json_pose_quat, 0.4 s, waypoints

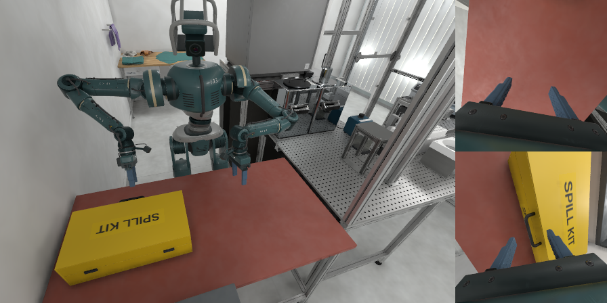R 343 -354 169, 49 1 -87, 87 0 49, 63. L 446 96 178, 22 -1 -98, -97 -14 -21, 76. Base. Camera 1084 -180 843, -76 26 -60, 29 96 4
{"right": {"position": [0.343, -0.354, 0.169], "rotation": [0.177, 0.683, 0.686, 0.180], "gripper": 0.063}, "left": {"position": [0.446, 0.096, 0.178], "rotation": [0.068, -0.751, 0.651, -0.086], "gripper": 0.076}, "base": [0.000, 0.000, 0.000]}

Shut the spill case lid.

{"right": {"position": [0.338, -0.337, 0.203], "rotation": [0.143, 0.688, 0.696, 0.146], "gripper": 0.085}, "left": {"gripper": 0.085}}
